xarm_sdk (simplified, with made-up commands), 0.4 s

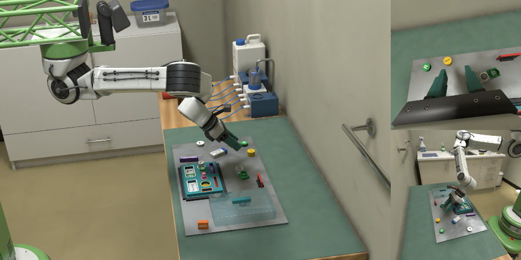R 851 109 889, 68 5 -73, 7 -100 0, 43. Base. Camera 598 -1555 1861, 6 88 -47, 99 -10 -7
arm.set_servo_cartesian([850.9, 109.0, 889.3, 179.7, -42.9, 4.3])
arm.set_gripper_position(388)
base.move(0.0, 0.0, 0.0)

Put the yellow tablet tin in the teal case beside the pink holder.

arm.set_servo_cartesian([901.7, 137.4, 874.3, 180.3, -42.8, 12.9])
base.move(-0.1, 0.0, 0.0)
